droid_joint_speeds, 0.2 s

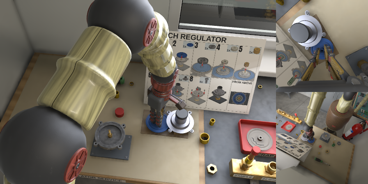R joints 23 27 38 85 1 28 -80, 552 -222 34, 1 0 -100, -84 55 -1, 17. Torso joints 253. Camera -37 -179 950, 61 4 -79, 7 -100 1

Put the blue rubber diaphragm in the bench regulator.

[0.00, 0.00, 0.00, 0.00, 0.00, 0.00, 0.00, 0.94, 0.000]
